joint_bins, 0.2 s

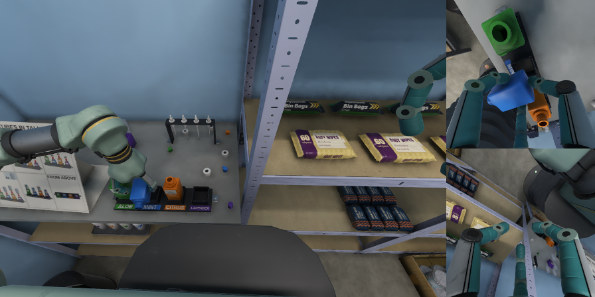R joints -29 130 89 124 -79 131 119, 228 -219 1315, 0 0 -100, -8 100 0, 45, tips 0 -31 147, 26 15 146, -26 15 146. L joints 77 60 -82 133 -134 112 44, 359 261 961, 1 0 -100, 99 14 0, 39, tips 0 22 145, 27 -14 146, -27 -14 146. Torso joints 411. Base. Camera 102 3 1443, 65 2 -76, 4 -100 0

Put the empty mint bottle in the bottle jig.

128 128 128 128 128 128 128 81 128 128 128 128 128 128 128 128 128 128 128 128 128 128 128 128 44 128 128 128 128 128 128 128 128 128 128 128 128 128
